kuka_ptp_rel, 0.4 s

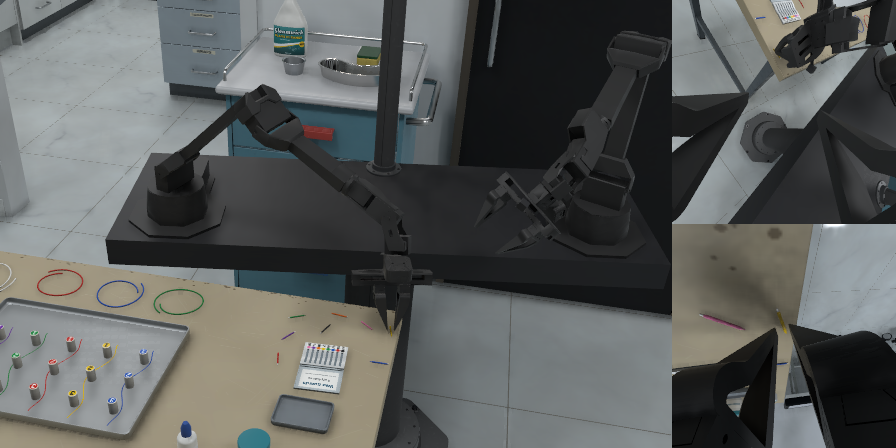R joints 62 46 68 -27 54 70, 401 5 19, 43 4 -90, -8 100 1, 12. L joints 33 -11 131 56 36 125, 312 185 170, 17 -70 -70, -78 -53 34, 66. Camera 1564 -88 953, -85 -1 -52, -3 100 3

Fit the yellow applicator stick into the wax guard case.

R: PTP_REL {A1 0.06, A2 0.36, A3 0.28, A4 -0.40, A5 -0.72, A6 0.30}
